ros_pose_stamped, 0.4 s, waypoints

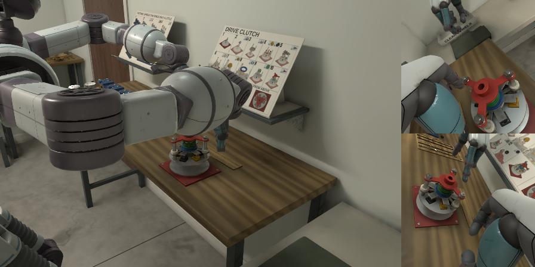R 559 -453 208, 0 -1 -100, 62 79 -1, 15, tips 24 33 133, 26 84 135, 9 55 92. L 637 -170 190, 0 0 -100, 0 100 0, 85, tips 21 14 152, 21 -130 153, 8 -54 92. Base. Camera -63 -1185 702, 54 73 -42, 80 -60 0
right_pose: {position: {x: 0.5595, y: -0.4526, z: 0.2078}, orientation: {x: 0.326, y: 0.945, z: -0.003, w: 0.002}}
right_gripper: {position: 0.0154}
right_thumb: {thumb_x: 0.0239, thumb_y: 0.0333, thumb_z: 0.1335}
right_index: {index_x: 0.0257, index_y: 0.0836, index_z: 0.1354}
right_middle: {middle_x: 0.0088, middle_y: 0.0546, middle_z: 0.0923}
left_pose: {position: {x: 0.6368, y: -0.1703, z: 0.1903}, orientation: {x: 0.001, y: 1.000, z: 0.002, w: 0.000}}
left_gripper: {position: 0.0854}
left_thumb: {thumb_x: 0.0211, thumb_y: 0.0137, thumb_z: 0.1518}
left_index: {index_x: 0.0214, index_y: -0.1301, index_z: 0.1525}
left_middle: {middle_x: 0.0083, middle_y: -0.0541, middle_z: 0.0924}
base: {forward: 0.0000, left: 0.0000, turn_left: 0.000}

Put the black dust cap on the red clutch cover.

right_pose: {position: {x: 0.5595, y: -0.4526, z: 0.2077}, orientation: {x: 0.326, y: 0.945, z: -0.003, w: 0.002}}
right_gripper: {position: 0.0157}
right_thumb: {thumb_x: 0.0237, thumb_y: 0.0336, thumb_z: 0.1335}
right_index: {index_x: 0.0257, index_y: 0.0838, index_z: 0.1349}
right_middle: {middle_x: 0.0088, middle_y: 0.0546, middle_z: 0.0925}
left_pose: {position: {x: 0.6461, y: -0.1245, z: 0.1850}, orientation: {x: -0.022, y: 1.000, z: 0.003, w: 0.001}}
left_gripper: {position: 0.0672}
left_thumb: {thumb_x: 0.0212, thumb_y: -0.0008, thumb_z: 0.1532}
left_index: {index_x: 0.0214, index_y: -0.1199, index_z: 0.1545}
left_middle: {middle_x: 0.0080, middle_y: -0.0542, middle_z: 0.0922}
base: {forward: 0.0001, left: 0.0000, turn_left: 0.000}
